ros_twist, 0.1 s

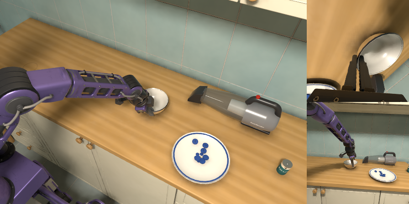R 316 572 47, 11 39 -91, -40 86 32, 5. Camera 642 11 864, -32 57 -76, 87 49 0

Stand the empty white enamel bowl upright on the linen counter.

twist: {linear: {x: -0.001, y: 0.002, z: -0.026}, angular: {x: 0.06, y: 0.05, z: -0.01}}
gripper: {position: 0.000}
